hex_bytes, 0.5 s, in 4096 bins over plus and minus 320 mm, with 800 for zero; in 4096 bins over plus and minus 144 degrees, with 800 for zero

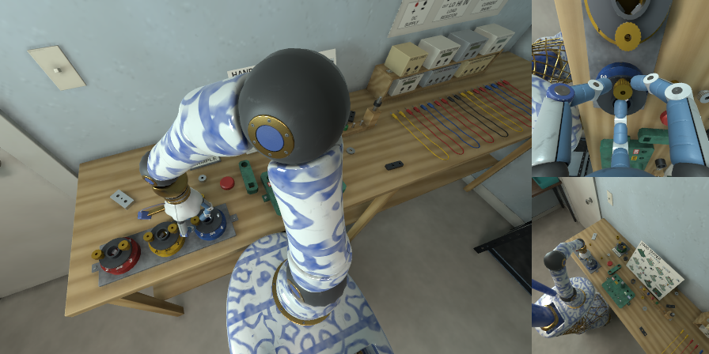R -203 594 265, -1 100 1, 8 -1 100, 28, tips 0 -21 145, 21 11 146, -18 11 145. Base. Head -22 55. Camera 676, 0 82 57, 100 0 0

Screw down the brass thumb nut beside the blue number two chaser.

7FC80E7FC7FE80248EC198007F180C8018088077EE808808800800800800800
